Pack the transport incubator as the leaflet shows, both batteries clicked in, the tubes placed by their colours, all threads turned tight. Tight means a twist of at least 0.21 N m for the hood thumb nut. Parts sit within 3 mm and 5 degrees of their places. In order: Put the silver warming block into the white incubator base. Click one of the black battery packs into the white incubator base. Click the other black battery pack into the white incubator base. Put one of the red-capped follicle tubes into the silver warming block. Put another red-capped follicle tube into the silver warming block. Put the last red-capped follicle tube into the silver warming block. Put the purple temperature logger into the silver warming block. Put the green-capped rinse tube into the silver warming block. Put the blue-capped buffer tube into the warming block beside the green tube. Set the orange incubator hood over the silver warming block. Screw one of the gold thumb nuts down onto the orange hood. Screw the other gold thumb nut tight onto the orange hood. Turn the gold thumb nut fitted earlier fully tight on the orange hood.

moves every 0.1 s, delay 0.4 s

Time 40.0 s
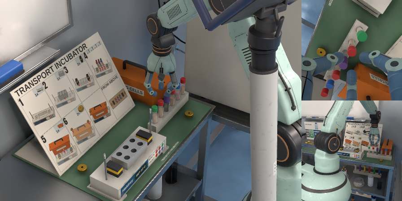C537 R509734584500600500415500552030t500477646i520511647m480512647e551621526

R500520500
R500512500
R500505500
hold
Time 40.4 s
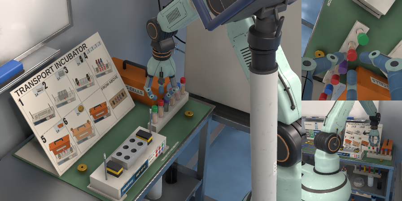C537 R509739584500600500414500552030t500477646i520511647m480512647e550623528

hold
Rt500505500i496497500m505497500
hold
Rt500505500i495498500m505497500
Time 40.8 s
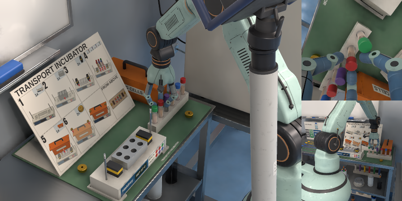C537 R509745584500600500414500552030t500477646i520511647m480512647e548626530

Rt500505500i495498500m505497500
Rt500505500i495498500m505497500
Rt500499500i495497500m501499500
Rt500506497i492495495m509494495
Rt500518490i478487485m523486484
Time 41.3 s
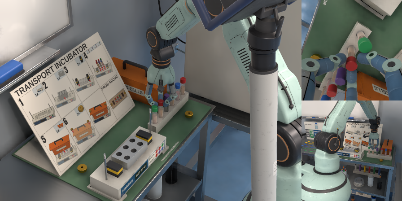C537 R509745584500600500414500552020t500482646i516509647m485509647e548625530

Rt500528483i469482474m533482473
Rt500522487i475485481m528485479
Rm527485480
Rt500521488
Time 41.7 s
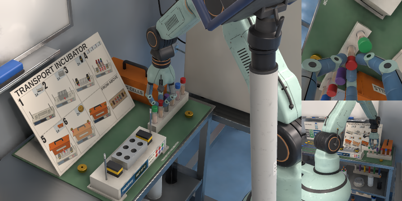C537 R509745584500600500414500552016t500483647i513508647m486507647e548625530

hold
hold
R500489500
R500478500
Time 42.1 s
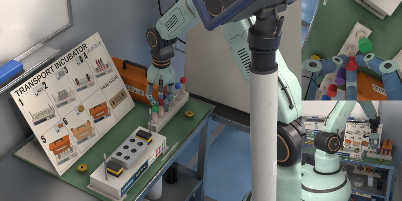C537 R509745584500600500414500552013t500485646i512508646m487507646e548625530

R500473500501500500500
R496473501501499500500
R484477500503495501500
R474482498504492502500
R470486487503490502500i477484482
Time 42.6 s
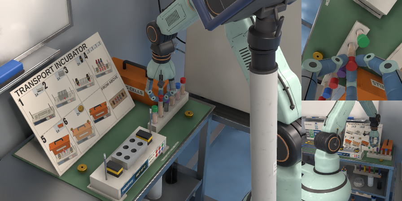C537 R509739584500600500414500552013t500485646i512508646m487507646e549623528

R471487476501489501500
R475489464500488500500
R480490457499488500500
R482490453498488499500
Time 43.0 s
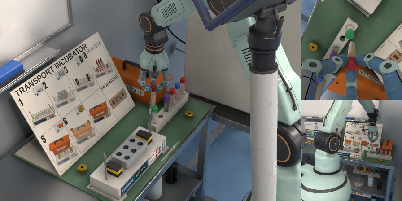C537 R501730583498600505411496544013t500485646i512508646m487507646e550620524

R484491452498488498500t500524485i473482478m530484476
R484492452498488499500t500526483i471480474m533482472
R485492452498488499500t500529481i468479471m536481469
R484492452498486499500
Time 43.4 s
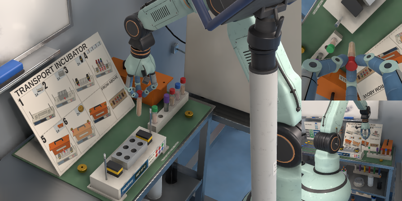C537 R490724564497600504403496525013t500485646i512508646m487507646e549616514

R484493453498485499500
R485496455498486499500m535480469
R487500460499487499500
R491507474499490500500
